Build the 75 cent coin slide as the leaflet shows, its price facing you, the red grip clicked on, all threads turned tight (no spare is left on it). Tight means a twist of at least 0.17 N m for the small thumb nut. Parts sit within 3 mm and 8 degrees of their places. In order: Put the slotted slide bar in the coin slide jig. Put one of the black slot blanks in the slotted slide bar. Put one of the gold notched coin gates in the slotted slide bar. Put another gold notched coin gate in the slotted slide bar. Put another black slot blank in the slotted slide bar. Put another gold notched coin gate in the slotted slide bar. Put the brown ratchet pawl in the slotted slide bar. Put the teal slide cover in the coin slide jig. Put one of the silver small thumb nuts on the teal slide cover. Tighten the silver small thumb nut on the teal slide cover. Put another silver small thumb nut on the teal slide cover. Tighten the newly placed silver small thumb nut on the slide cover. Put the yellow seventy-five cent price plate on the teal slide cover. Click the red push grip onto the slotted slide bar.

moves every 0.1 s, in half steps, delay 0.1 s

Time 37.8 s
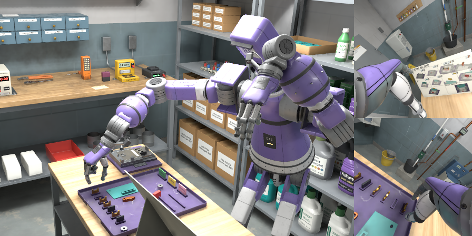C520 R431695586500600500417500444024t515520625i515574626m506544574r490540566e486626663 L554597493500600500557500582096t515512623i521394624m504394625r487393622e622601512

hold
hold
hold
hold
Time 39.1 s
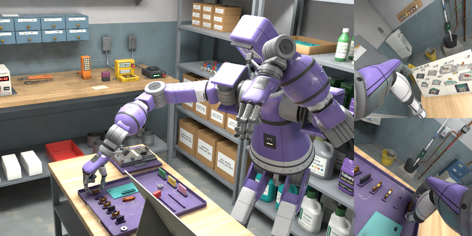C520 R430702585500600499417499444024t515520625i515574626m506544574r490540566e486629661 L554597493500600500557500582096t515512623i521394624m504394625r487393622e622601512

Ri500493500
Rt500505500i500493500
Rt500505500i500493500
Rt500501500i500497500
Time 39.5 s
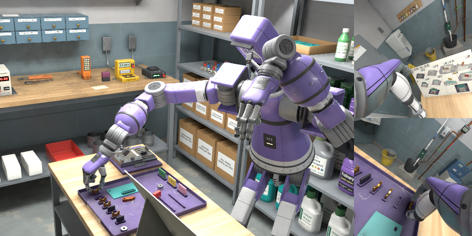C520 R430702585500600499417500445014t515526625i515566626m506544574r490540566e486629661 L554597493500600500557500582096t515512623i521394624m504394625r487393622e622601512

Rt500508498i501491497m500500499r500500499
Rt501516495i502483494m500500497r500500497
Rt502522493i503479492
Rt502522493m500500497r500500497
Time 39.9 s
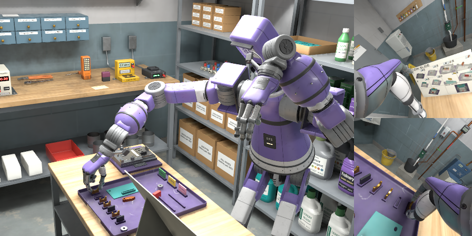C520 R430702585500600499417500445013t515526624i515564625m506544572r490540564e486629661 L554597493500600500557500582096t515512623i521394624m504394625r487393622e622601512

Rt502523493i504479492m500500497r500500497
Rt502522493m500500497
Rm500500497r500500497
R500498500
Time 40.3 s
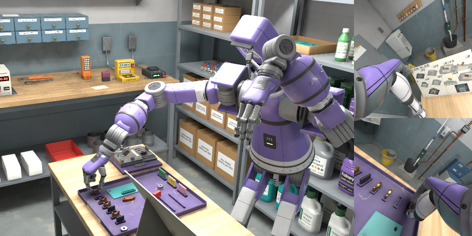C520 R430702586500600499417500445012t515527624i516564625m506544568r490540560e486629661 L554597493500600500557500582096t515512623i521394624m504394625r487393622e622601512

R500484500m500500497r500501497
R502468503
R511448519499500498500m500500497
R521436541501500497500r500501499
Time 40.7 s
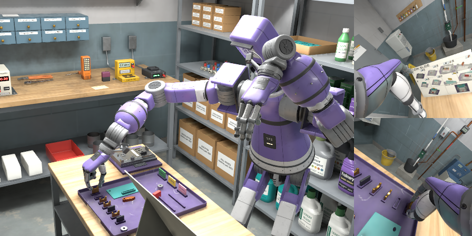C520 R431699586500600499417500445012t515527624i516564625m506544566r490541557e486628662 L554597493500600500557500582096t515512623i521394624m504394625r487393622e622601512

R534446570503500496500
R545464594503502496500m500501499r500501499
R552480606503502494500
R554488610503502494500
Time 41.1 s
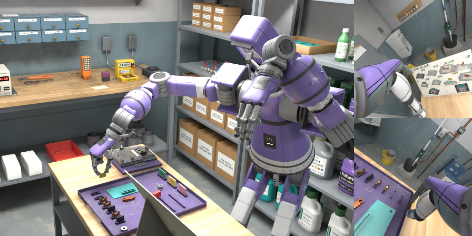C520 R437689599501600500416501445012t515527624i516564625m506544564r490542556e490620677 L554597493500600500557500582096t515512623i521394624m504394625r487393622e622601512

R554494610503502494500e559456582
R555494611503502494500
R555492611503502494500
R556492613503502494500
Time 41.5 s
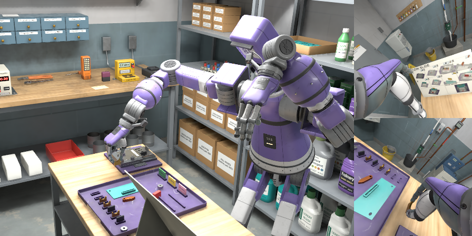C520 R448686621505600502416505446012t515527624i516564625m506545563r490542556e502610694 L554597493500600500557500582096t515512623i521394624m504394625r487393622e622601512

R554494610503502494500e578452555
R555494611503502494500e584452549
R553496608503502494500t503522493r500501500e580452538
R549500601503500494500e568456524
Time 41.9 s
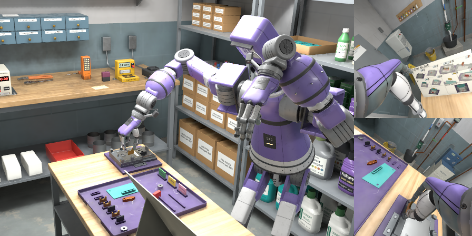C520 R461685648509600505415510448012t515527624i516564625m506545563r490542556e523597708 L554597493500600500557500582096t515512623i521394624m504394625r487393622e622601512

R540512581502500495500e550470516
R530522563503502496500e533484509
R516530532e506502503
R504530511e493510499
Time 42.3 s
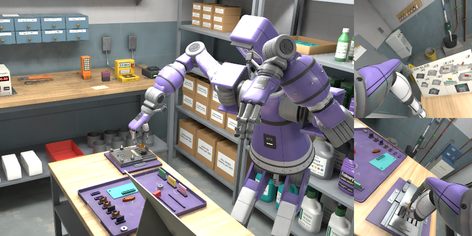C520 R469687662511599506415513449012t515527624i516564625m506545563r490543556e531593710 L554597493500600500557500582096t515512623i521394624m504394625r487393622e622601512

R500520500e490510499
Re495506498
hold
hold
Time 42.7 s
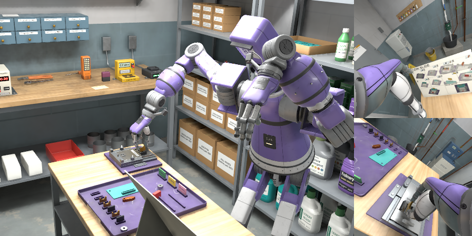C520 R469691664512599506415513449012t515527624i516564625m506545563r490543556e530594710 L554597493500600500557500582096t515512623i521394624m504394625r487393622e622601512

hold
R500506500502504499500
R497512499502508499500t504522493i502479493
R497514499
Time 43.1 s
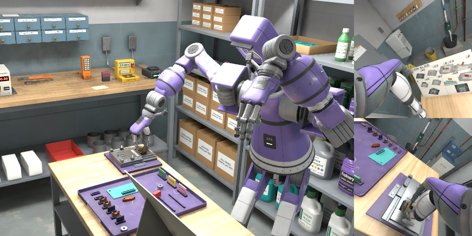C520 R469692664512599507414514451013t516527624i516564625m506545563r490543556e529595710 L554597493500600500557500582096t515512623i521394624m504394625r487393622e622601512

R499512498
R502508499
hold
R498500501
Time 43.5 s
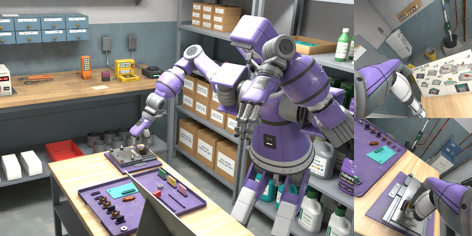C520 R469694663512599507413514452012t518527624i515564626m507545563r490543556e528597710 L554597493500600500557500582096t515512623i521394624m504394625r487393622e622601512

R497500502t500521493i504478492
R496500500
R496500497
R499502498498500505500
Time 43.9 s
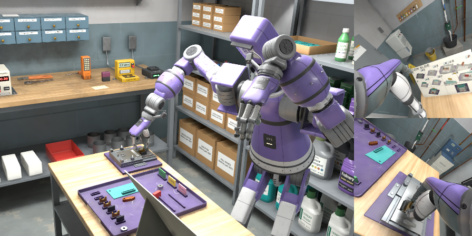C520 R469694663512599507413514452012t517528624i516564626m507545563r490543556e528596710 L554597493500600500557500582096t515512623i521394624m504394625r487393622e622601512

R503504501494500510500
R504506503492500511500
R504506503492500511500
R503504501
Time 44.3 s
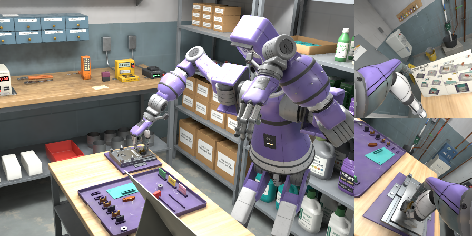C520 R469695664505600502413506452012t516527624i516564626m507545563r490543556e532600713 L554597493500600500557500582096t515512623i521394624m504394625r487393622e622601512

hold
hold
R503504501498500505500
R504508503496500509500t501516496i502484495
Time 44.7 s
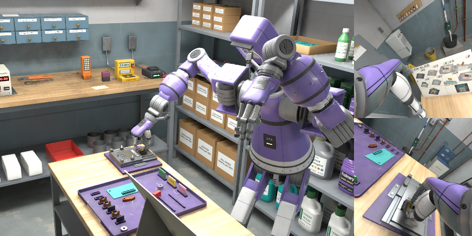C520 R469695664504600502413504452012t516527624i516564626m507545563r490543556e533601713 L554597493500600500557500582096t515512623i521394624m504394625r487393622e622601512

Rt500506499i500494499
R500502500t500499500i500501500
R496498497t500499500
R496498497t500498500i500501500
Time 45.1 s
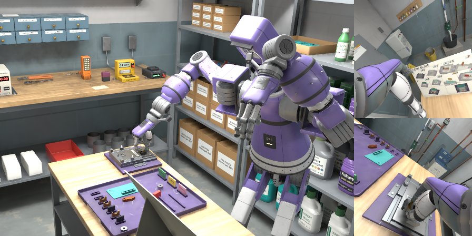C520 R469696664500600500412500452016t516525624i516566626m507545563r490543556e536604715 L554597493500600500557500582096t515512623i521394624m504394625r487393622e622601512

R497496499t500498500i500502500
Rt500496500i500507500m500500502r500499502
R500498500i500505500m500499506r500499505
Rm500500506r500497506
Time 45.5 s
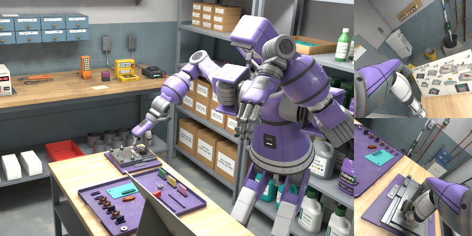C520 R469696663500600500412500452021t515522624i515570626m507545564r490543557e536604715 L554597493500600500557500582096t515512623i521394624m504394625r487393622e622601512

Rm500500506r500498506
Rm500499505r500499505
R500496500t499498500m500500502
R500478496m500500502r500500502
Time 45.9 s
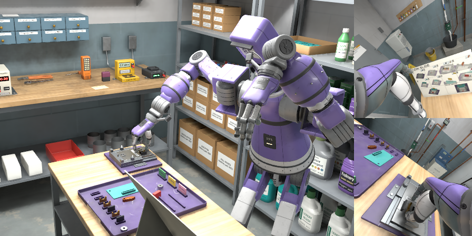C520 R469696663500600500412500452021t516522624i515572626m507543572r490540565e536604715 L554597493500600500557500582096t515512623i521394624m504394625r487393622e622601512

R496460484m500500502
R484462447500498500500t500501500
R473476410t500502500
R466490389498496501500
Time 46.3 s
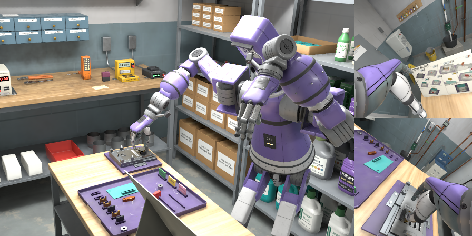C520 R466689654501600500413500451022t515521624i515572626m507543574r490540566e531603713 L554597493500600500557500582096t515512623i521394624m504394625r487393622e622601512

R463500383t500499500i499503499
R464506385500496500500t500498500e410548454
R465506384i500502500
R464506381501496502500
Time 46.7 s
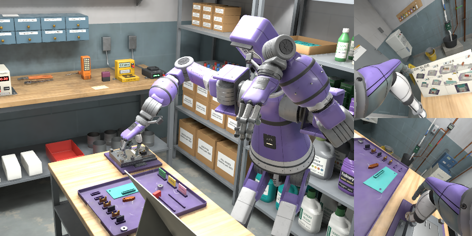C520 R460689632501600499414500449024t515520624i515574625m507543574r490540566e518610707 L554597493500600500557500582096t515512623i521394624m504394625r487393622e622601512

R464506382
R464506382499496503500
R465506384
R466508381500496500500
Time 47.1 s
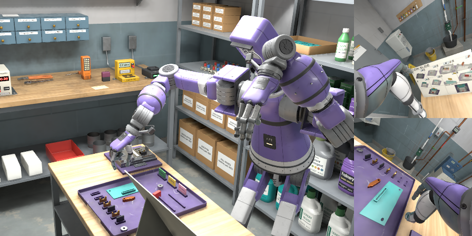C520 R451691605500600500415500447024t515520624i515574626m507543574r490540566e495617685 L554597493500600500557500582096t515512623i521394624m504394625r487393622e622601512

R466508386
R467508388498496501500e454516400
R469508394e464510401
R472506408499498503500
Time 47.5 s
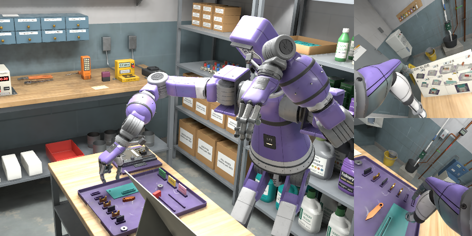C520 R445692584501600499416500445024t515520624i515574626m507543574r490540566e487620670 L554597493500600500557500582096t515512623i521394624m504394625r487393622e622601512

R479512434501498502500
R486516458
R492518477
R497514490
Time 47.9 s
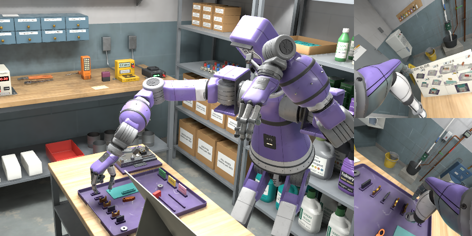C520 R441695571500600500417500444024t515520624i515574626m507543574r490540566e483622654 L554597493500600500557500582096t515512623i521394624m504394625r487393622e622601512

hold
hold
hold
hold
R498516501
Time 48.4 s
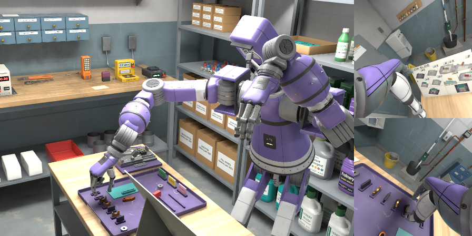C520 R441696570500600500417500444024t515520624i515574626m507543574r490540566e483623653 L554597493500600500557500582096t515512623i521394624m504394625r487393622e622601512

R498530501
R501532502
R501524502
R500512500
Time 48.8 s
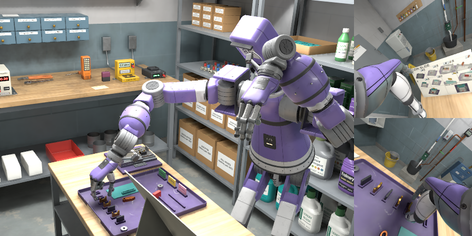C520 R441702571500600500417500444024t515520624i515574626m507543574r490540566e483625651 L554597493500600500557500582096t515512623i521394624m504394625r487393622e622601512

R500506500
hold
Rt500503500i500496500
Rt500505500i500494500
